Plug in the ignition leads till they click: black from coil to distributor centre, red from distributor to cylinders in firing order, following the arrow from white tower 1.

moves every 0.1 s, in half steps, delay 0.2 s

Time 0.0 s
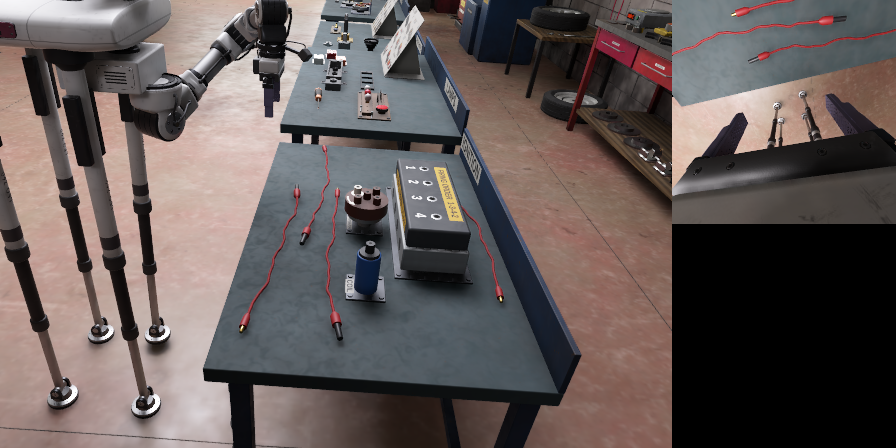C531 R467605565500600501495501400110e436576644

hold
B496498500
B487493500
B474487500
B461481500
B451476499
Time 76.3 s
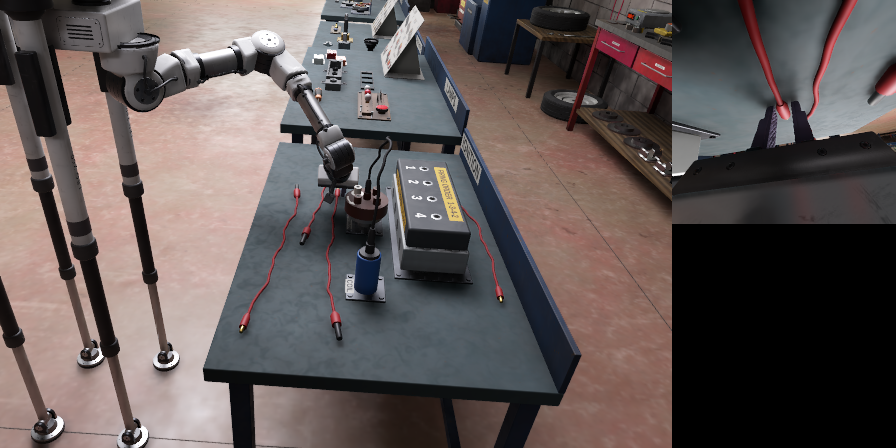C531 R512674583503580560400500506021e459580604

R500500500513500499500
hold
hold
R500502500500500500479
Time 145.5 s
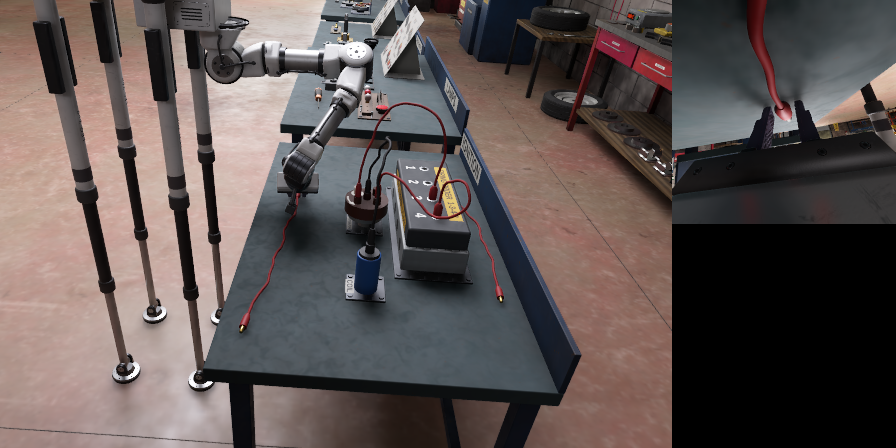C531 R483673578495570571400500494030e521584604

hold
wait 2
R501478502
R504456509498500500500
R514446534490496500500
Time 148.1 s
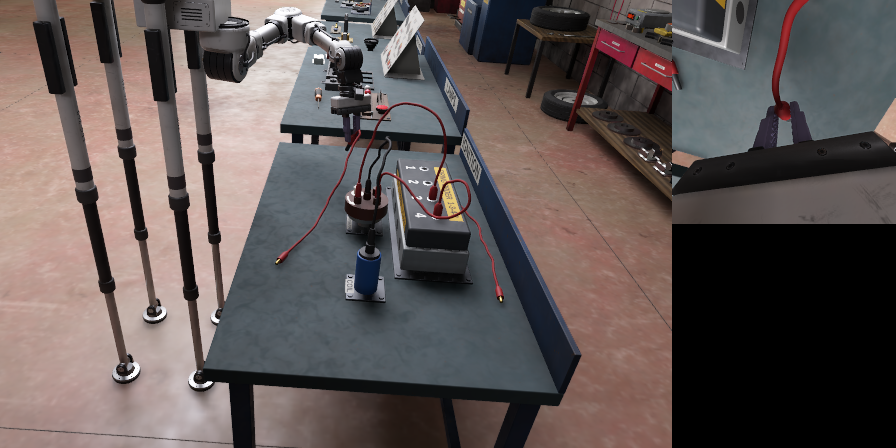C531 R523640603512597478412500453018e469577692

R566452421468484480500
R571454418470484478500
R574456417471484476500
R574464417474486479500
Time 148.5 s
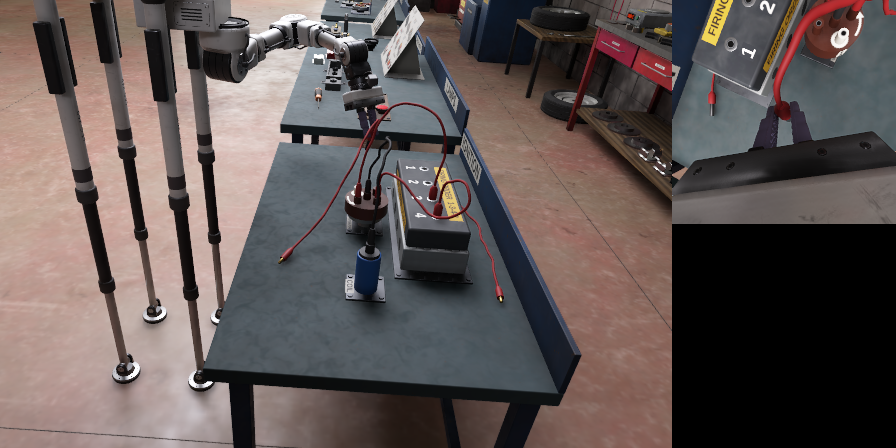C531 R536630588529587460418500443018e475582690

R571474420479488483500e559516459
R564488429486492488500
R557502436494494492500
R554512439497498497500
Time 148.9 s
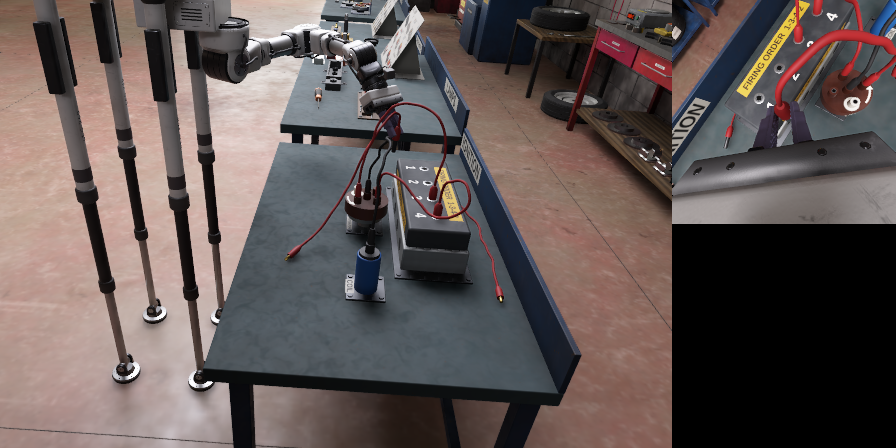C531 R553622569546572448425501434018e489587679

R551516440
R550518444e549508444
R545516449e541500450
R536516461
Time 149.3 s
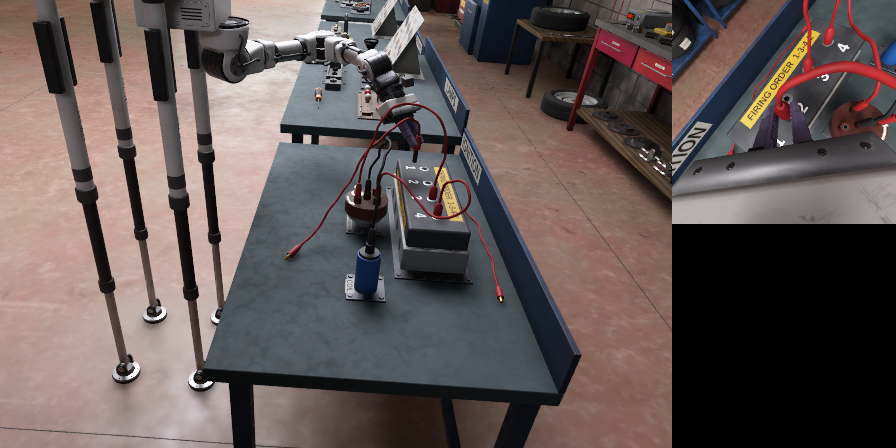C531 R563623558548570447426500433018e498589671

R523516475
R511512490
R502506499
hold
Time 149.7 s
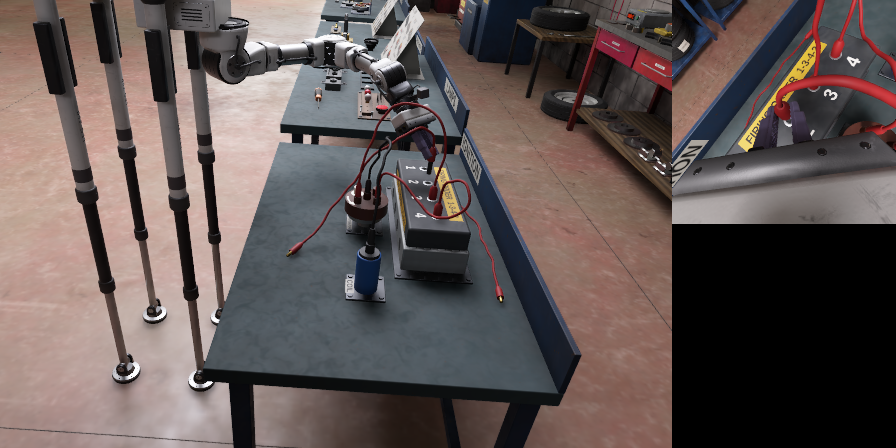C531 R571627550548570447426501433018e505590662

hold
R500514500
R500526502
R500528502
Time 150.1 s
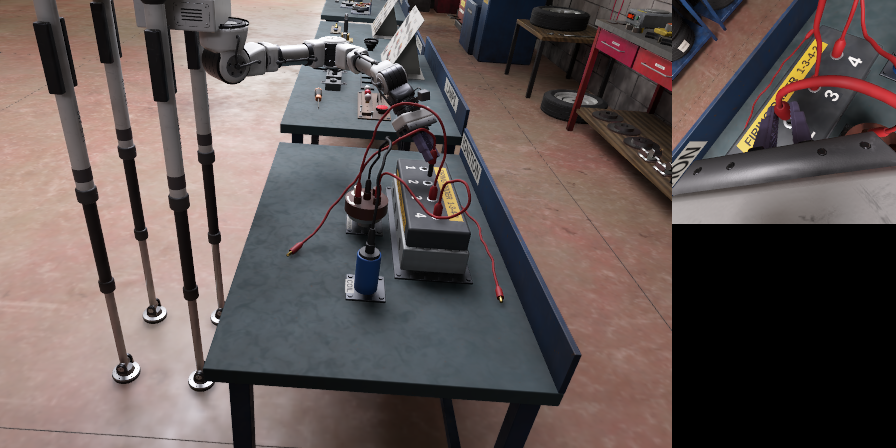C531 R571628549548570447426501433018e505591662

R500522500
R500518500
R500516500
R500510500
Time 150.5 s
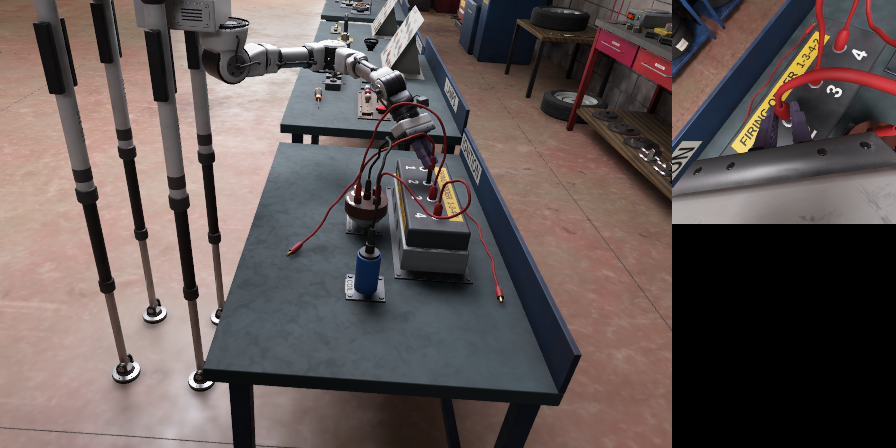C531 R571633550548570447426501433018e505594662

R500504500
hold
hold
hold
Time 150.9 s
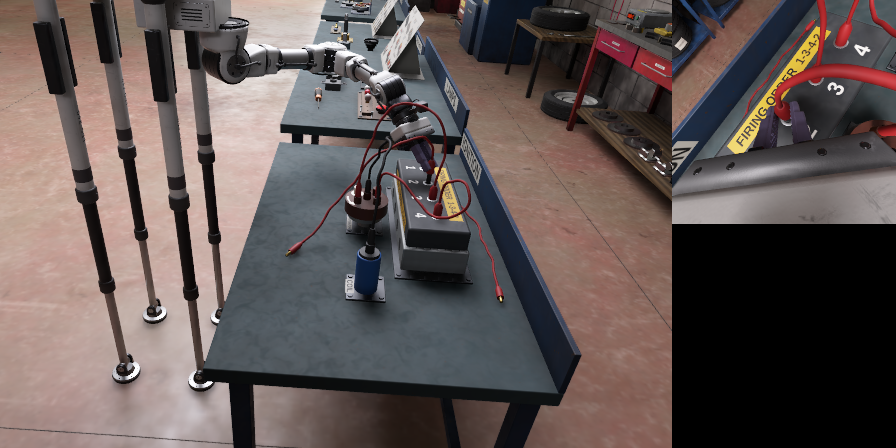C531 R571635550548570447426501433018e505595662

hold
R500498500
hold
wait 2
R500510498
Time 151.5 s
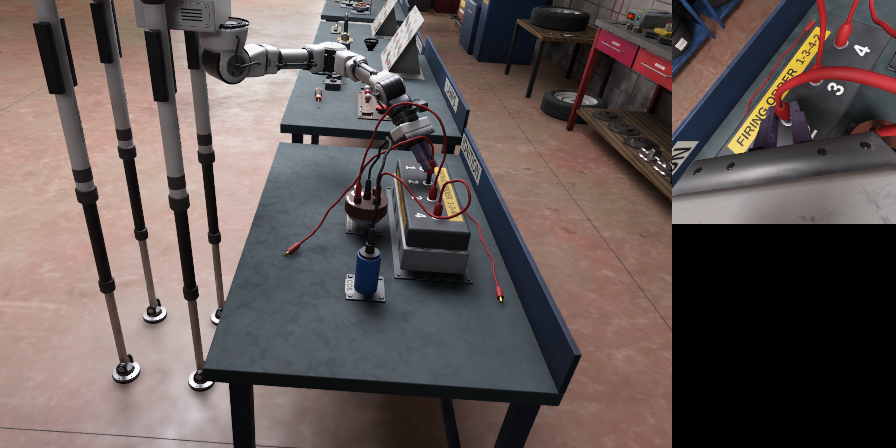C531 R571635550548570447426501433018e505595662

R500520498e500504498
R502528499501500502500
R502528499
R502538499503498505500
R502542499
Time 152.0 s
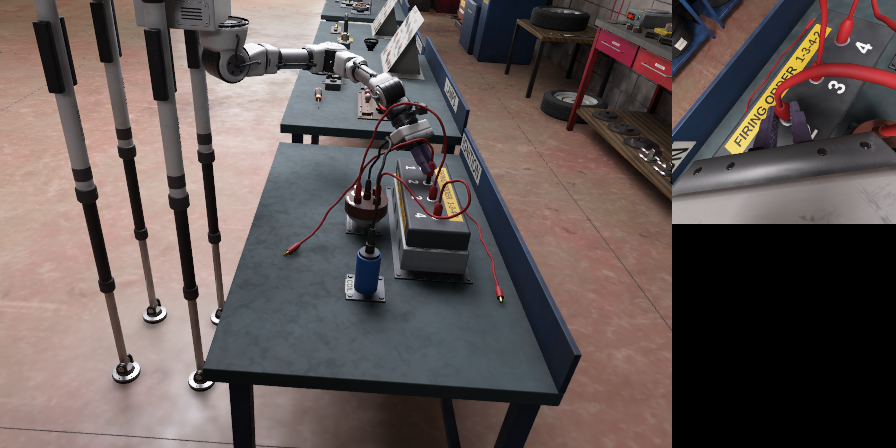C531 R571637550548570447426501433018e505596662

R502546499505500505500
R503556497
R505564497506500508500
R505566497506500508500
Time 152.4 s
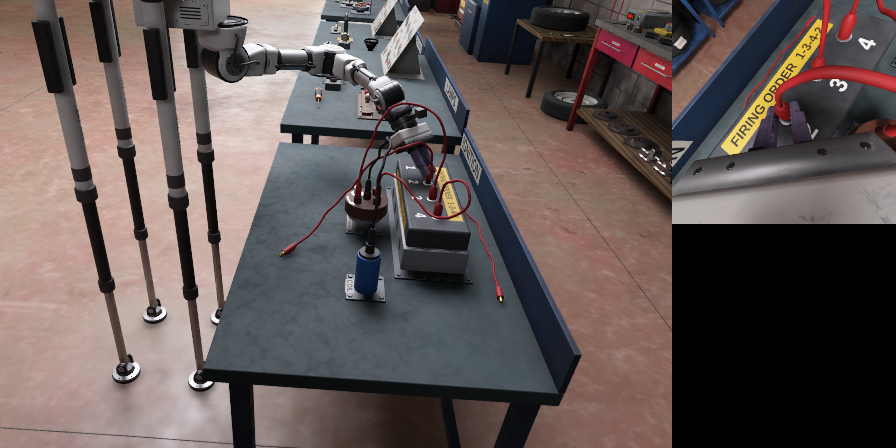C531 R571639550548570447426501433018e505598662

R505558497
R505548497
R503532497505498505500
R502518499503498503500e506492493
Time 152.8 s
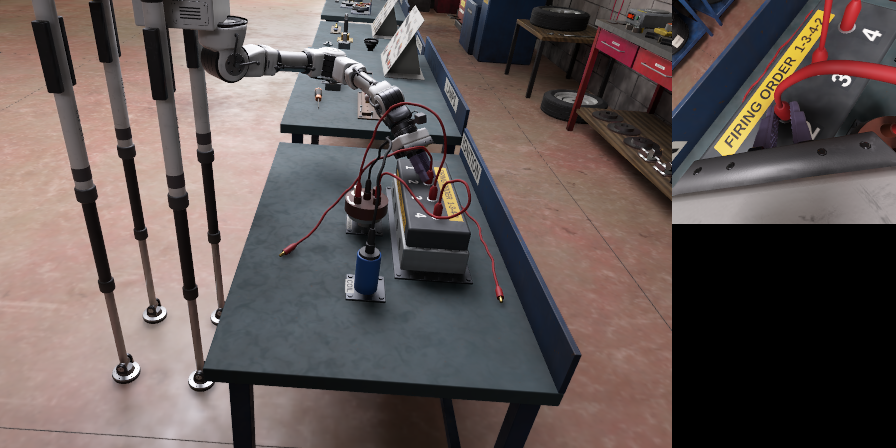C531 R571642550548570447425500433018e505600661

R502506499502498500500
R500496500
R500494500500500500500
hold
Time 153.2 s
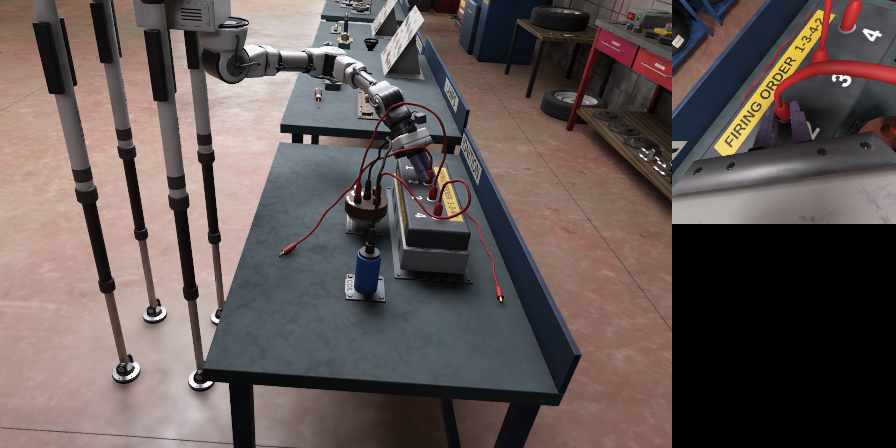C531 R571642550548570447426501433018e505599662

hold
R500494500500500500510
hold
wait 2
R498500501
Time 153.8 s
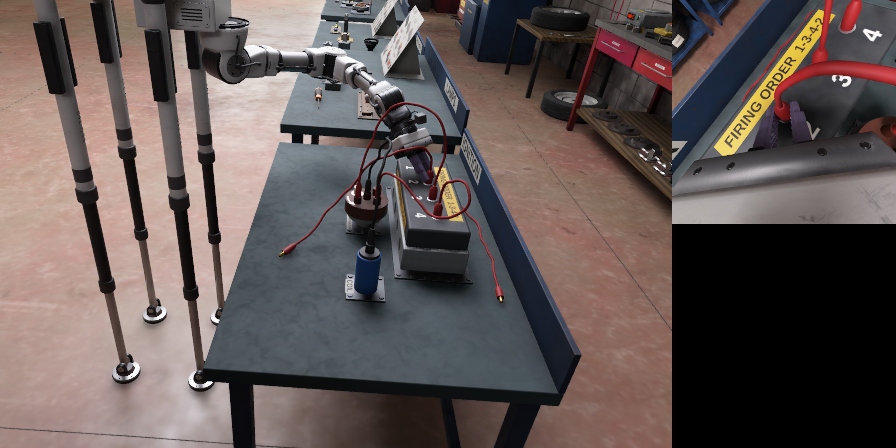C531 R571642550548570447426500433018e505599662

R489488512
R477468525
R459448542502496500500
R447438549503492503497e466460547
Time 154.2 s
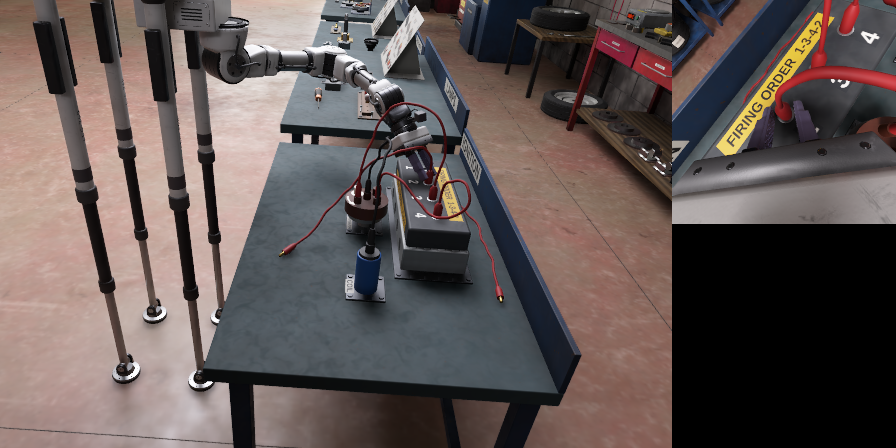C531 R570641550548570447426500433028e504598663

R438446545507482506500e475448535
R434460534510472511500
R438482518511466513500
R447498508511464515500
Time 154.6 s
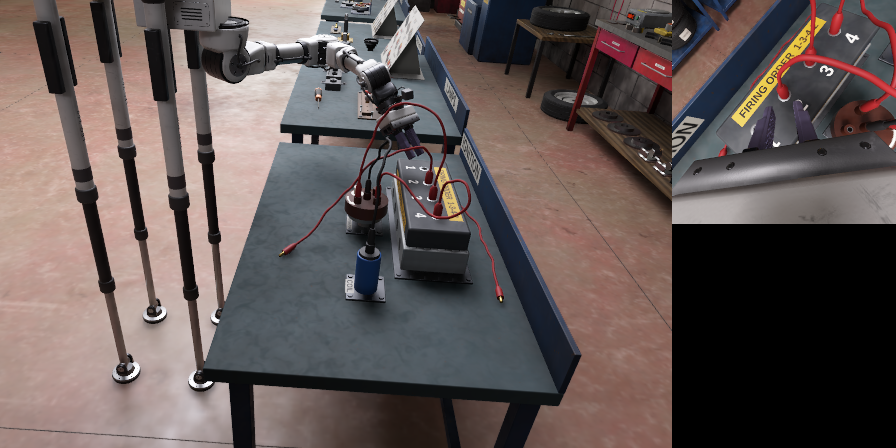C531 R560629559550572452430501428025e498590671

R450506502509462514500
R451506500509462514500
R449506500508464516500e529472458
R449506500506464518500e526474459
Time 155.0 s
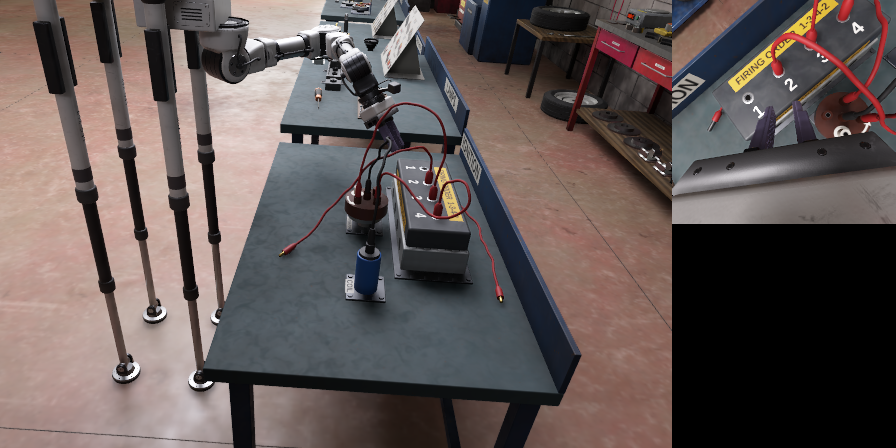C531 R548627562552580471450500413025e501583667

R451506500506464518500e525476457
R449506500504464517500
R449504500504464517500
R447504498502464517500
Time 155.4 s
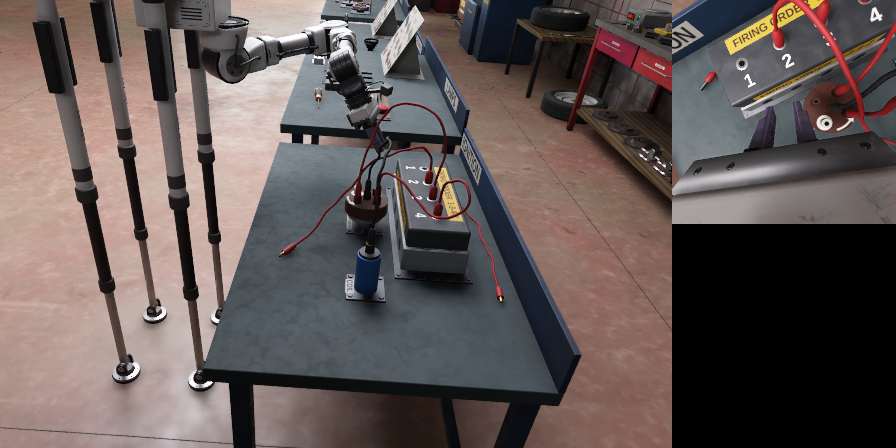C531 R537628562547588490478500402025e508577657

R445506497502464519500
R444508495500464518500
R445508491499464520500e517502463
R443508488497464520500e514496468
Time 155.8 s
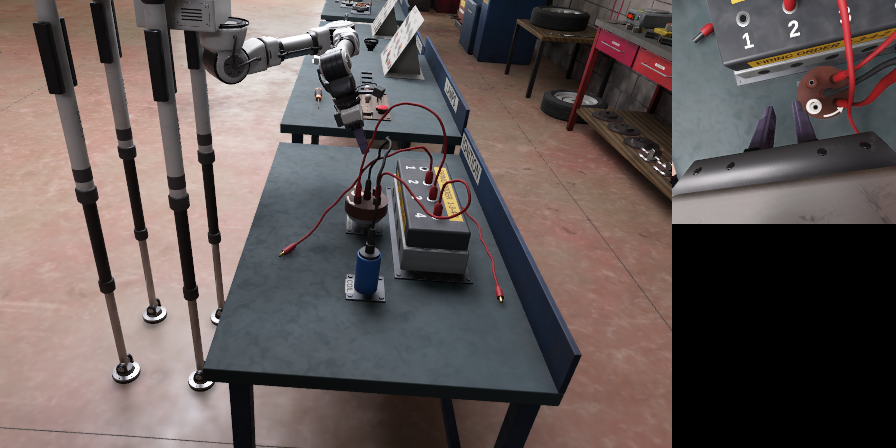C531 R527629562538592501501500400025e511577651

R442510484495466521500e509482473
R441512482495468521500e507478473
R440514477492468523500e508498475
R437516470490468524500
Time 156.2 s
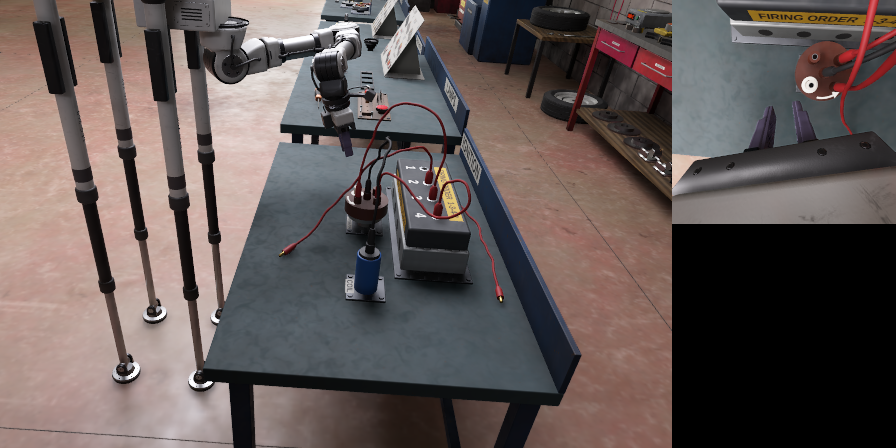C531 R515631559524597507526500403025e514576644

R435520462488470526500
R433524453485472527500
R436530443483476527500
R439534436481480528500
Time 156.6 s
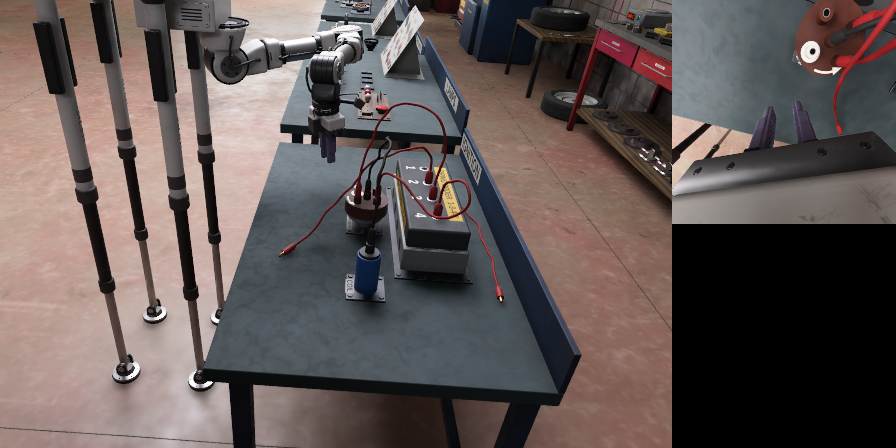C531 R502634553506600504547500412025e516579639

R451540429478484530500e507568473
R463546421476486531500e503570478
R477550416476488531500e498584473
R488554413474492531500e491608471
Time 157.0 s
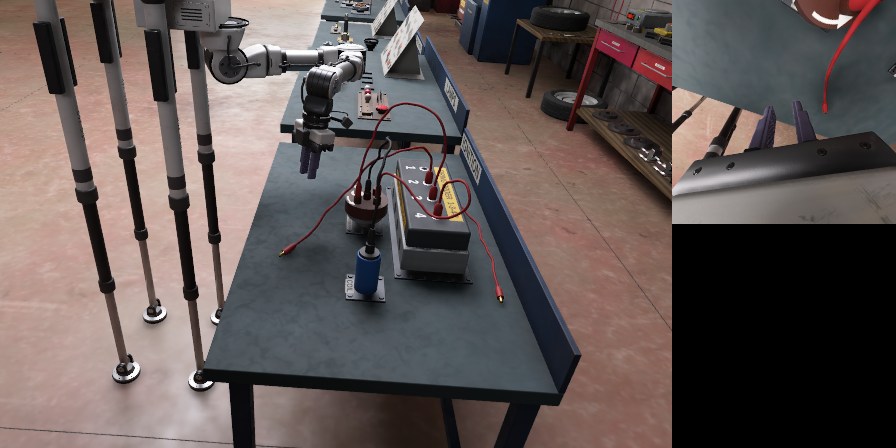C531 R490641540486599490560500420025e518591633

R501556412475496529500
R508556417475498525500
R510544434481500520500
R509530455486500515500
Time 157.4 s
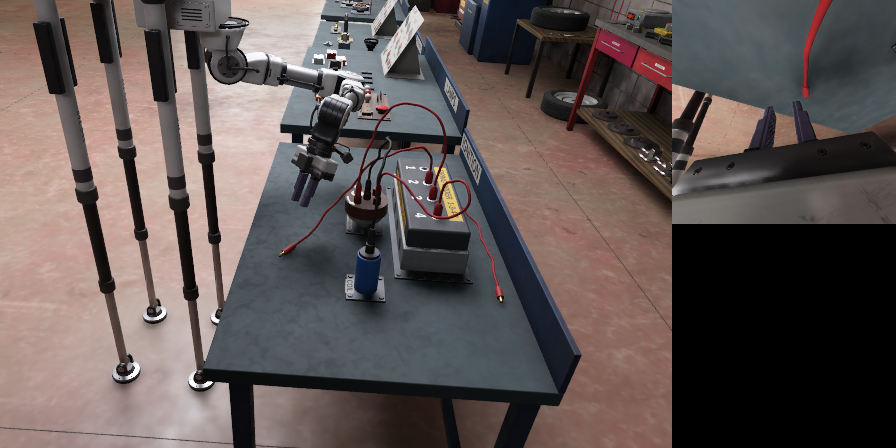C531 R487652522466590472565501424025e517611627

R508516475
hold
hold
R500500502498500500500
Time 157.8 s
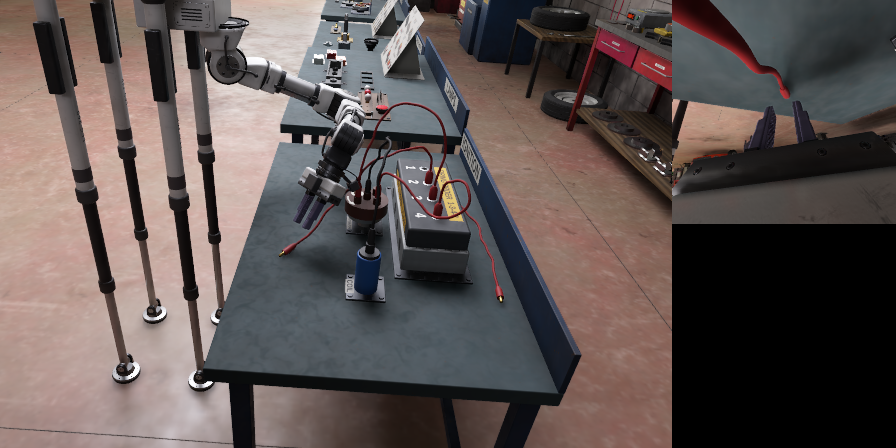C531 R488659512457582463565501424025e514621623

hold
R500500500
R499502498
R492510492505498495500
